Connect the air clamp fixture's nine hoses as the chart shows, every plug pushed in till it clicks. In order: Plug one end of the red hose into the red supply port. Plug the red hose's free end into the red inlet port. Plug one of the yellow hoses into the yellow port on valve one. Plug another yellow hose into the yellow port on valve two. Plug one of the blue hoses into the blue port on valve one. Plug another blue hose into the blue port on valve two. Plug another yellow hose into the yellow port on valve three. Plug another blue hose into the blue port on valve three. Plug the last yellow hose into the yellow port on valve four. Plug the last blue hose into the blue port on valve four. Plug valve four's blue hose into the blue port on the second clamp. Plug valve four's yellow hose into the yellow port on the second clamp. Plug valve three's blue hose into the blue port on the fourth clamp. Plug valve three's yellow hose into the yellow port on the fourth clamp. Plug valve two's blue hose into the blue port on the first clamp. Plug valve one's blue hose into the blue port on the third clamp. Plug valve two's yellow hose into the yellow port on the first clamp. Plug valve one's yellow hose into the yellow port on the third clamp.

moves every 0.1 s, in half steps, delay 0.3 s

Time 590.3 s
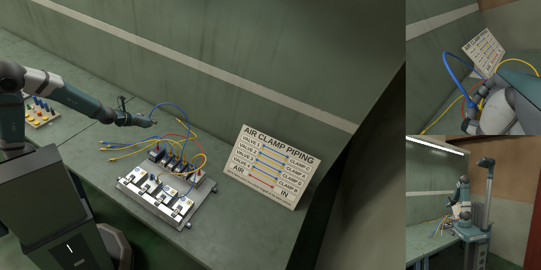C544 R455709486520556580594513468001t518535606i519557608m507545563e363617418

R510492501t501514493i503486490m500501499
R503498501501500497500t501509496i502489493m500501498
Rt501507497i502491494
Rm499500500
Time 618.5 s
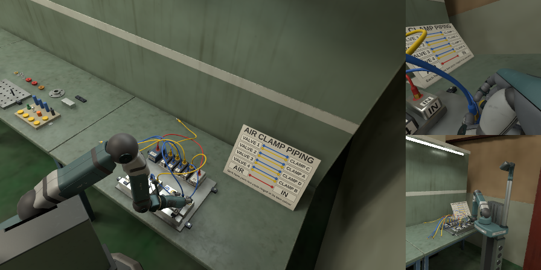C544 R501772420532561573593495464014t517526606i517568608m507544574e450656387

Rt500505500i500495500
R500500500
Ri501495500
Ri501495500
Rt500501500i501495500
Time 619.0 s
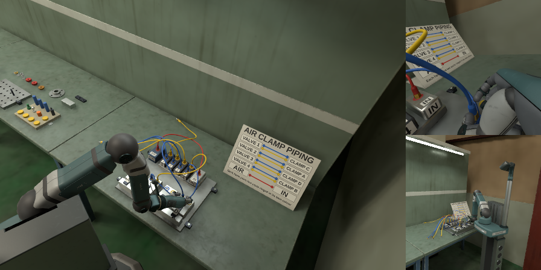C544 R501772420532561572593495464013t517527606i517567608m507544574e450656387

Rt500502500i500495500
Rt500503500i500495500
Rt500504500i500495500
Rt500500499i500499499
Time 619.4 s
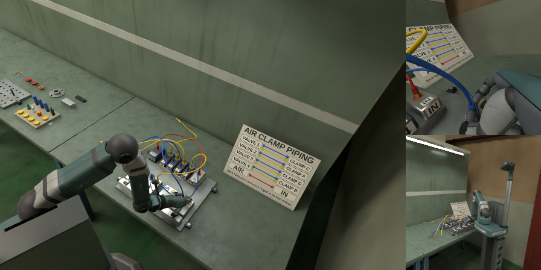C544 R501772420532561572593495464006t517531606i518561608m507544574e450657387

Rt501502498i501497497m500500499
Rt501505497i501494496m500500497
Rt501506497i501494496
Rt500507497i501492496m500500497
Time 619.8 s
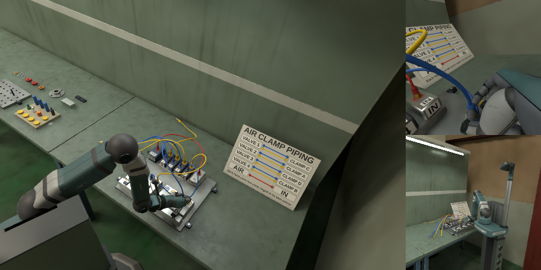C544 R501772420532561572593495464002t517533607i518557609m507544574e450656387

Rm500500497
Rm500500497
Rm500500497
hold
Rt501509496i502490495m500500497
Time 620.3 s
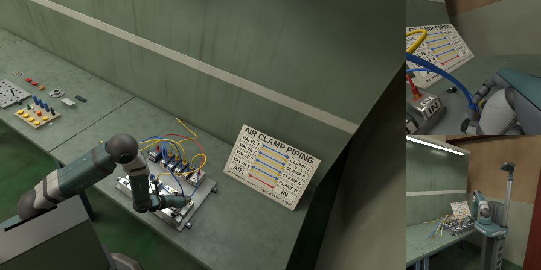C544 R501772420532561572593495464002t518534606i518557608m507544569e450657387

R502502499503502505500t502515491i504484490m500500497
R502504499508506509500t502520488i504480486
R502506499507506508500m500501498
R502508499504504502500t503521487i505479486
R502510499500500496500t502521487
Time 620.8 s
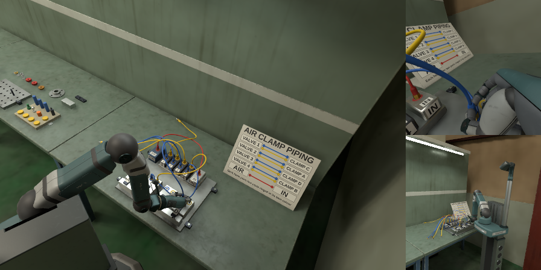C544 R502772420531561573593497462002t518534606i518557608m507544565e450656387

R500514500495496487500m500500499
R500518500492494482500
R501520502492494482500
R498522501494494485500
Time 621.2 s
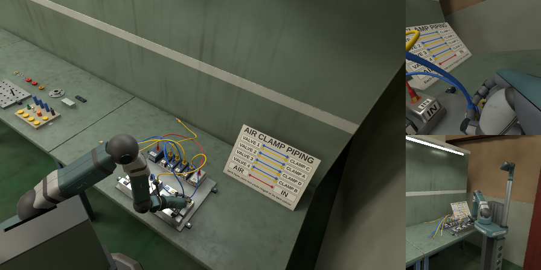C544 R502773419533559574592497461002t519533607i519556608m507545564e451657387

R498522501496496489500
R498522501497498495500
hold
R498518501498500501500
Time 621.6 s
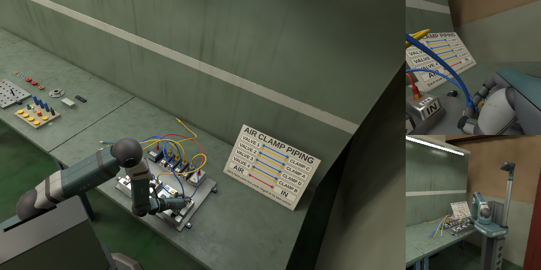C544 R502774419537558573593484466002t523534606i519556608m507545563e453663388

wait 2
R498520501
R498524501
R498524501
hold
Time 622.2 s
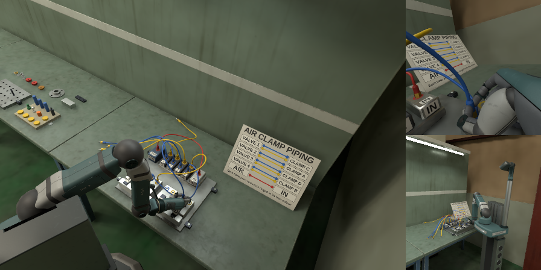C544 R502775419538557572592481467001t524534606i519556608m507545563e454664388

hold
R498510501
R498500501
R498500501
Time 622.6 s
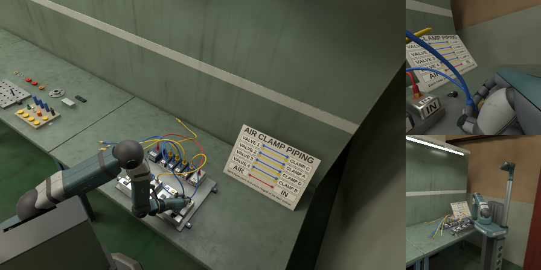C544 R502775419538557572592480467001t525535606i519556607m507545563e454665389

hold
hold
R500500500
hold
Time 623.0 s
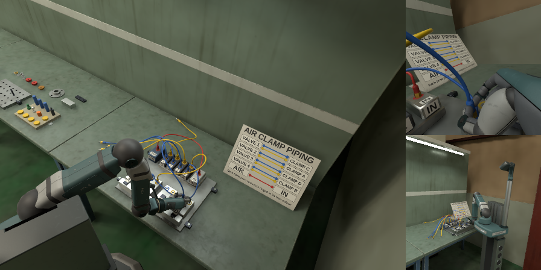C544 R502774419538558572592481467001t524535606i519556608m507545563e454663388

hold
hold
Rt499518488i504482487
Rt499509495i502491495
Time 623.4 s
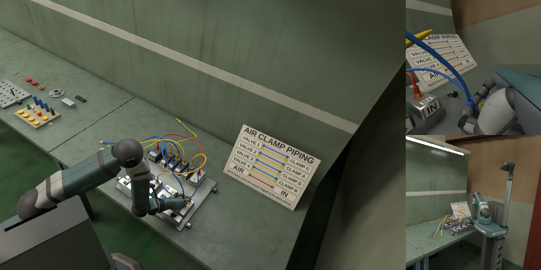C544 R502774419538558572592481467001t523534606i519556608m507545563e454663388

Rt500499500i500501500
Rt500497500i500502500
Rt500495501i499505500
Rt497490500i498512499m500499504
Rt495490500m500499506
Rt494496500i499507500m499500507
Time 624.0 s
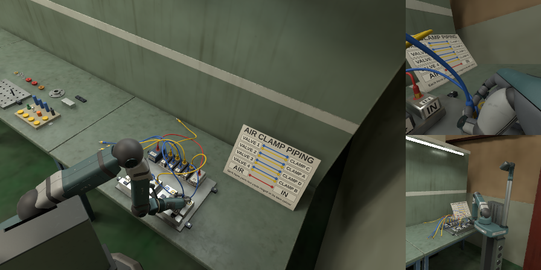C544 R502774419538558572592481467003t524533606i519557609m507545563e454663388

Rt497501500i500501500m499500506
Rt498503500m500500505
Rm500500504
hold
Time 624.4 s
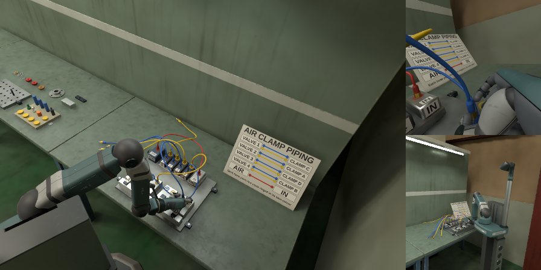C544 R502774419538558572592481467018t519523607i517568608m507544568e454663388

Rm500500501
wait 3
R500500500500500504500
R499498503502502511500
R499494503503502512500
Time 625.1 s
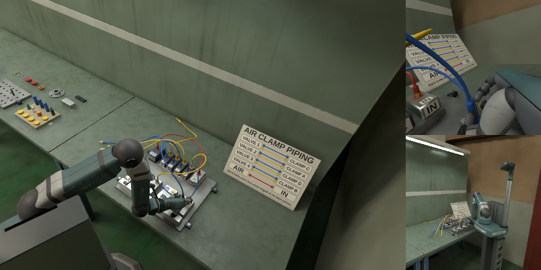C544 R502774419538558572592481467015t517526607i517568608m506544574e454663388

R498494501502502515500
R498494501501502513500
R498494501501502509500
hold
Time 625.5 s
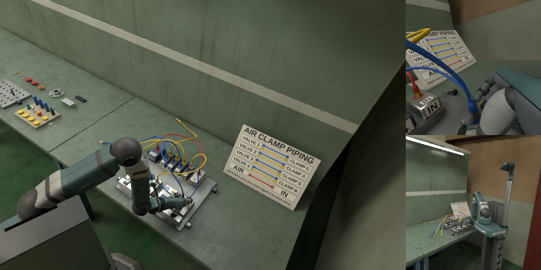C544 R502774420535560572593487465015t517526607i517568608m506544574e452661388

R500500500501500502500
hold
R500500500
Rt500505500i500495500
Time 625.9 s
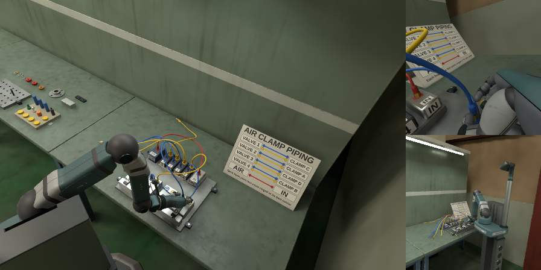C544 R501773420532561572593494464015t517526607i517568608m506544574e450657387

hold
Ri500495500
Ri500495500
Rt500501500i501495500
Rt500502500i501495500
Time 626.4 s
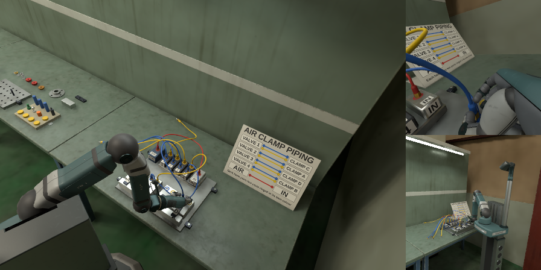C544 R501773420532561572593495464009t517530607i518564608m506544574e450657387

Rt500503500i501495500
Rt500504500i500495500
Rt500500499i500498499
Rt501502498i501496497m500500498
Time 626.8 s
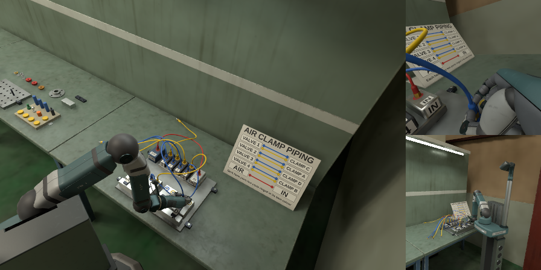C544 R501773420532561572593495464004t517532607i519558608m506544574e450657387

Rt501505496i501494495m500500497
Rt501506497i501494496m500500497
Rt501507497i502492496m500500497
Rm500500497
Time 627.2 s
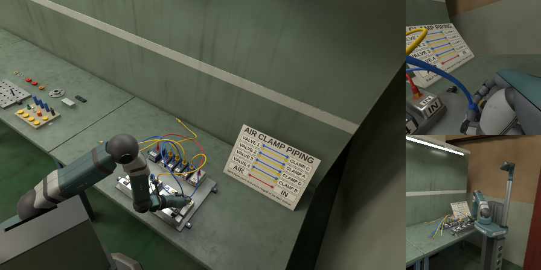C544 R501773420532561572593495464002t517533606i519557608m506544573e450657387

Ri501492496m500500497
Rm500500497
hold
Rm500500497
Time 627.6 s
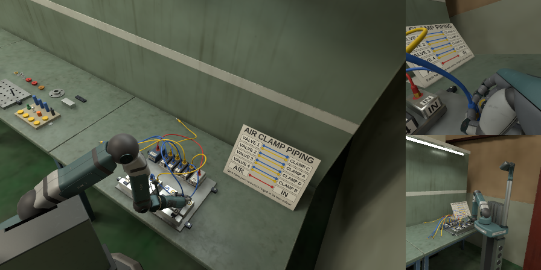C544 R501773420532561572593495464001t518534606i520557608m506544569e450657387

R500502500501502502500t501511494i502489493
R502504499506504506500t502517490i504483488m500501498
R501506497506504506500t503520488i505481486m500501498
R501510497502502499500t503521488i505480486
R501512497498498492500
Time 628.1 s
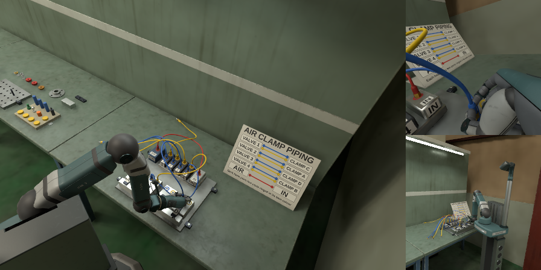C544 R502773420532561573593495464001t518534606i518557608m506544565e450657387

R499516498495496487500
R498518501493494483500
R498520501493494483500
R497522499495496487500
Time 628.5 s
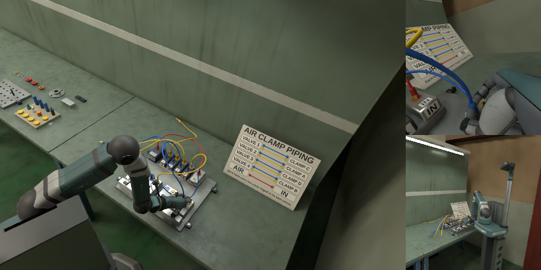C544 R502774420533559573593495463001t519534606i518557608m506545563e451659387

R497520499
hold
hold
R498522501
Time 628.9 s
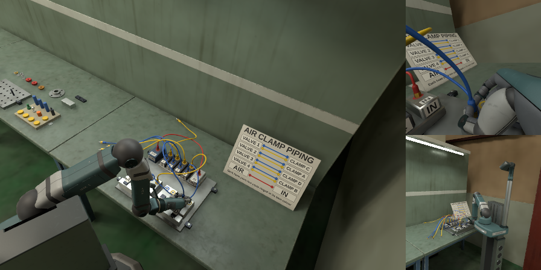C544 R502775420538558572592481467000t524536606i519556607m506545563e454664388

R498526501
R497526499
hold
hold
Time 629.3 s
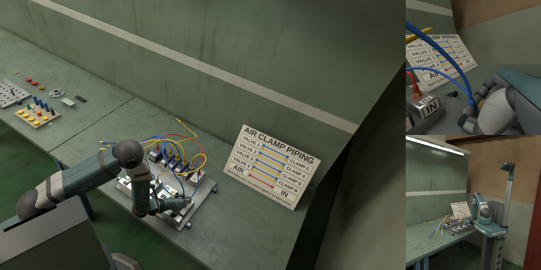C544 R502775420538558572592480467000t524536605i519557607m506545563e454665389

R496512500
R496500500
R498498501
R498500501500500500500
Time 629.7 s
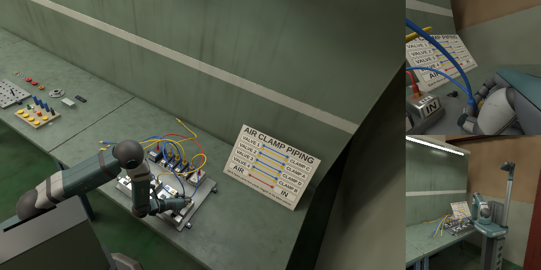C544 R503775420538558572592480467000t524536605i519556607m506545563e454665389

hold
hold
R498504501499500498500
R498508501497498495500
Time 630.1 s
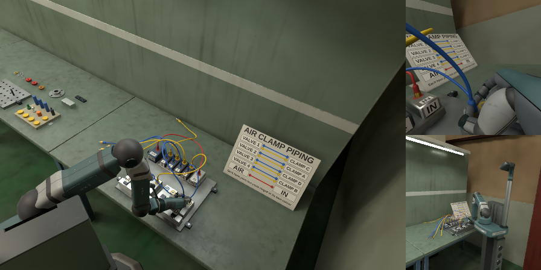C544 R502774419538559572592481467000t523536606i518557608m506545563e454663388

R498512501496498493500
R497516499
R497520499
R497524499500500500500
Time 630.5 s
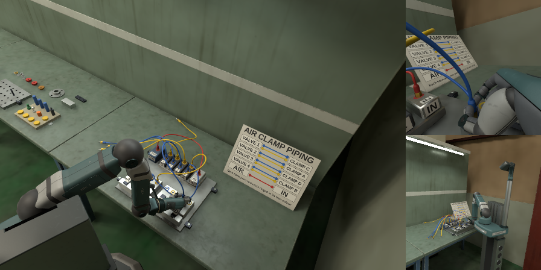C544 R502774420538558572592479468000t523536606i518557608m506545563e454664389

R497528499
R497530499
R496530500
R503502501500500500500
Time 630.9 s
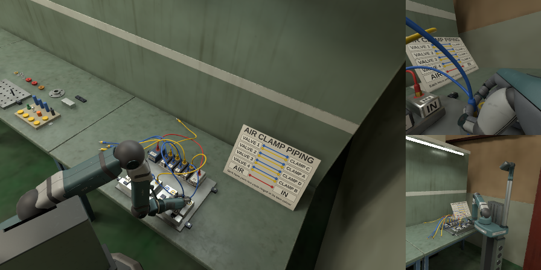C544 R502775419540557572592475469000t524536605i519557607m506545563e455666389

hold
hold
hold
R501506502
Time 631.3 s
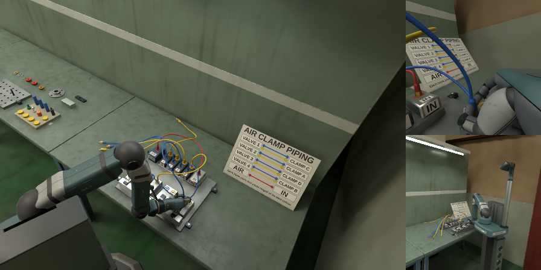C544 R502775419540558571592475469000t525536605i519557607m506545563e455666389

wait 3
R501504502
hold
hold
R500506500499500498500
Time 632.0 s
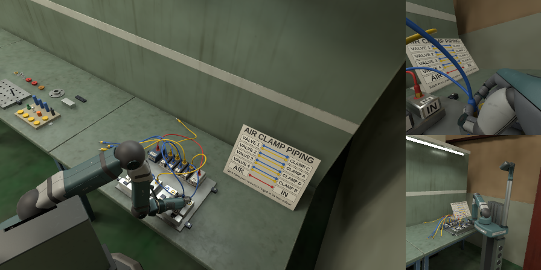C544 R502775420540557572591475469000t524536605i519556607m506545563e455666389

R500510500499498494500
R498516501499498494500
R498520501
R500524500
R499528498498500501500
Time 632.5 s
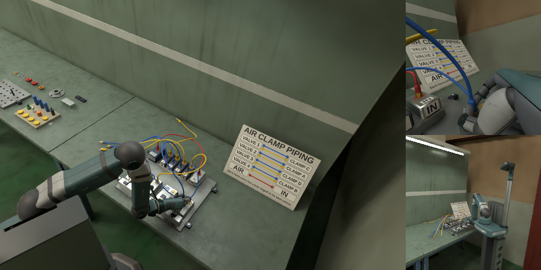C544 R502775420541556572591472469000t524536605i519556607m506545563e455667389

R497530499
R497534499
R503502501500500500500
R500500500499500503500
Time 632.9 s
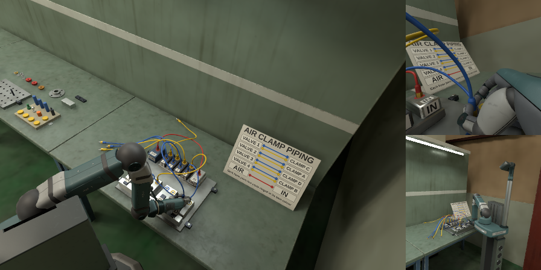C544 R503775420543555572590470469000t525537605i519557607m506545563e456669389

R501504502
hold
hold
hold
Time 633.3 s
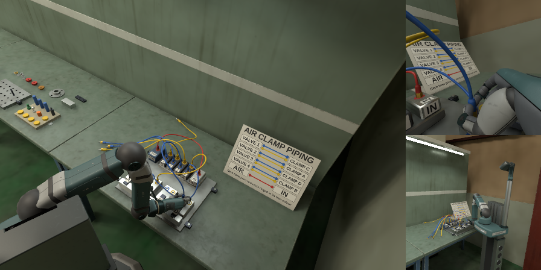C544 R503775420542556571590470470000t525537605i519556607m506545563e456668389

hold
R498506501
R498504501499500503500
hold
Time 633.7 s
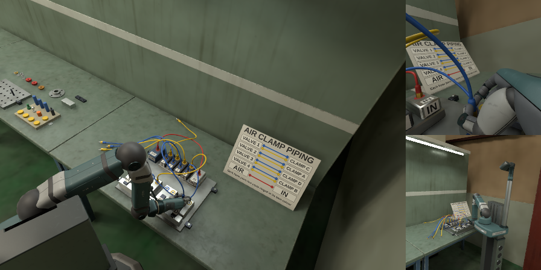C544 R503775420542556571590470470000t525537605i519556607m506545563e456668389

R500506500500500500500
hold
hold
R500500500
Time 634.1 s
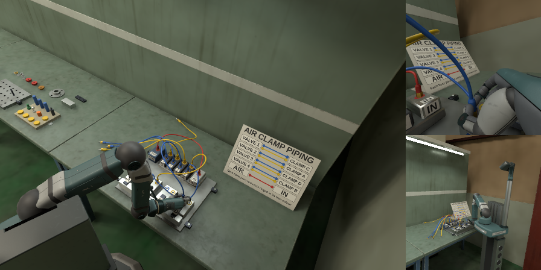C544 R502775420542556571591471470000t525537605i519557607m506545563e455667389

R498494501
R498488501
R499486503500500500500
R501488509500498500500
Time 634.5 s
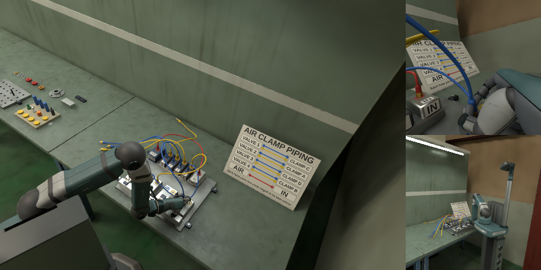C544 R502774419542556571591471470000t524536606i519556607m506545563e455667389

R500494516
R500500521500496500500
R498500520500496500500
R498500513
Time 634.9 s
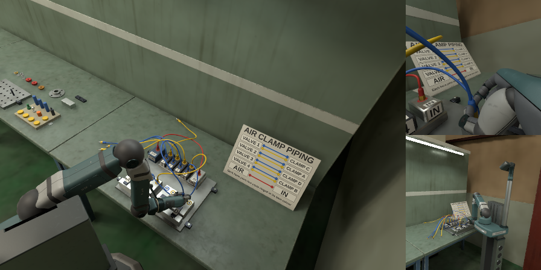C544 R502772421541556572591471471000t522536606i518557608m506545563e454665389

hold
hold
hold
hold
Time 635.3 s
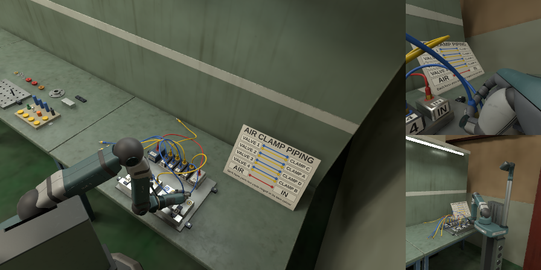C544 R502772424539556573592471473000t522536606i518557608m506545563e453665391

hold
R500502500
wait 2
R500498493
R500496484500504500500
R500496477500504500500
R503498473500506500500
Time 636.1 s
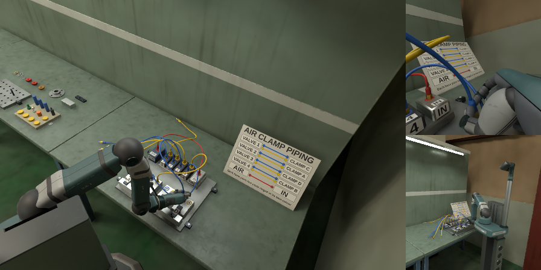C544 R502772424539556573592471473000t522536606i518557608m506545563e453665391

R502500471501506502500
R502502471501506502500
R502500471500506500500
R503496473500506500500
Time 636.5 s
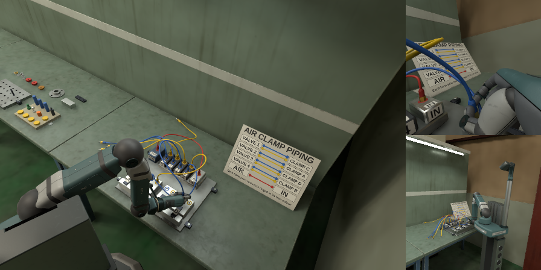C544 R502771420542556571591471470000t522536606i518557608m506545563e454664389

R505478476500504500500
R506458483500504500500
R507446484500504500500
R506444487
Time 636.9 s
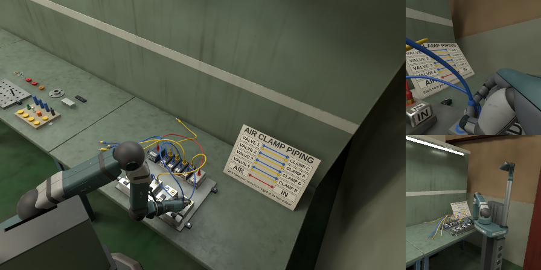C544 R503771414544556570590472466000t522536606i518557608m506545563e455664385

R506452490500502500500
R505464493500502500500
R501480495
hold
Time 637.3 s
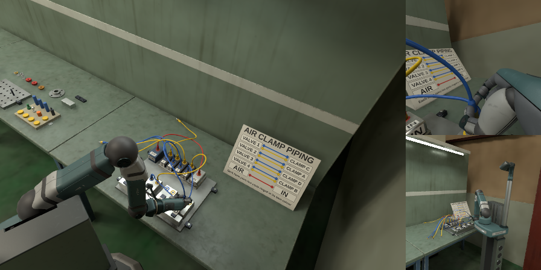C544 R504761410546557568589472463000t522536606i518557608m506545563e450653381

hold
hold
hold
hold
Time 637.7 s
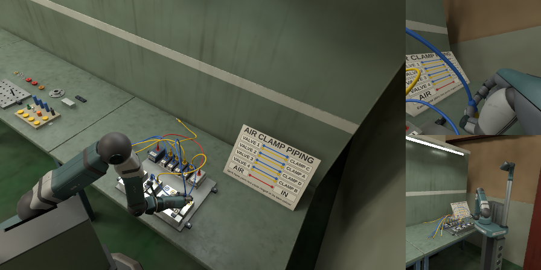C544 R504755409547557568588472462000t522536606i518557608m506545563e447648380

hold
hold
hold
hold
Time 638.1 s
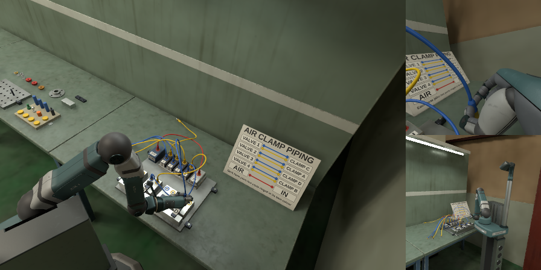C544 R504756409547557568588472462000t522536606i518557608m506545563e447648380

R488502516500496500500t499520487i505479485m500500499
R474502536500490500500
R464502546500488500500
R463506549500486500500
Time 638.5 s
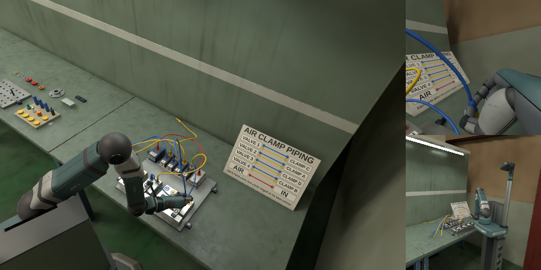C544 R504756409547557568588472462000t522536606i518557608m506545563e447648380

R474520543500488500500
R488534535500492500500
R501544525
R511544512
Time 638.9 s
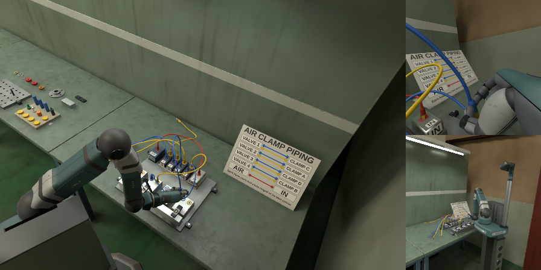C544 R498756418541557571591471470000t521536606i518557608m507545562e446649385

R518534499500502500500
R521522488500504500500
R521514484500506500500
R521510484
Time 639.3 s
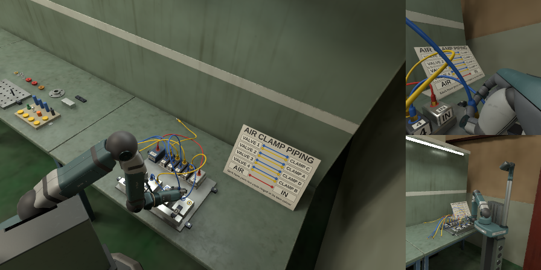C544 R497764423538557573592471474000t521536606i518557608m507545562e450658390

R514506488500504500500
hold
hold
hold
